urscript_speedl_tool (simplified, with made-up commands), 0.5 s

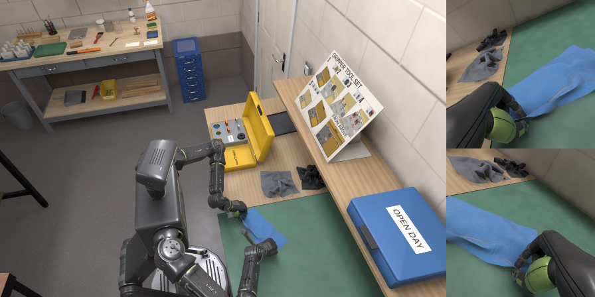R 121 1377 614, -12 97 19, 86 0 51, 0, tips 16 39 123, 17 54 124, 7 45 65, -10 42 58, -22 41 52. L 21 1377 777, 12 97 -19, -87 1 -50, 0, tips 16 -40 123, 16 -54 124, 7 -44 65, -10 -42 58, -21 -41 52. Base. Camera 1397, -4 73 68, 100 6 0

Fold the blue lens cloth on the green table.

right: speedl(in_tool([0.001, -0.001, -0.001, 0.00, 0.00, 0.00]), a=5)
right: rq_move(225)
right: set_thumb([0.000, -0.013, 0.003])
right: set_index([-0.002, 0.015, 0.003])
right: set_middle([0.000, -0.002, 0.015])
right: set_ring([0.000, -0.002, 0.015])
right: set_little([-0.001, -0.002, 0.009])
left: speedl(in_tool([0.000, 0.000, 0.000, 0.00, 0.00, 0.00]), a=5)
left: rq_move(255)
left: set_thumb([0.000, 0.000, 0.000])
left: set_index([0.000, 0.000, 0.000])
left: set_middle([0.000, 0.000, 0.000])
left: set_ring([0.000, 0.000, 0.000])
left: set_little([0.000, 0.000, 0.000])
set_base([0.000, 0.000, 0.000])
